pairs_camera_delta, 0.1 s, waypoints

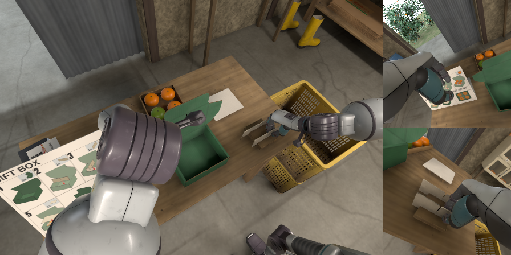R 358 17 994, -6 46 89, -51 -78 36, 0, tips 21 46 153, 30 65 154, 6 66 153. L -135 41 512, -5 49 87, 66 67 -34, 26, tips 21 -34 154, 30 -81 155, 6 -81 154. Base. Camera 910, 5 -49 -87

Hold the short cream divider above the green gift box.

R: position x=+1 y=-13 z=-22 rotation rx=+0.1 ry=+0.0 rz=+0.0 grip=+1 thumb thumb_x=+2 thumb_y=+21 thumb_z=-7 index index_x=-1 index_y=-12 index_z=-5 middle middle_x=+0 middle_y=-6 middle_z=-2 | L: position x=+9 y=+1 z=+11 rotation rx=+1.5 ry=+5.8 rz=+0.0 grip=-1 thumb thumb_x=+1 thumb_y=+0 thumb_z=-1 index index_x=+0 index_y=+0 index_z=+0 middle middle_x=+0 middle_y=+0 middle_z=+0
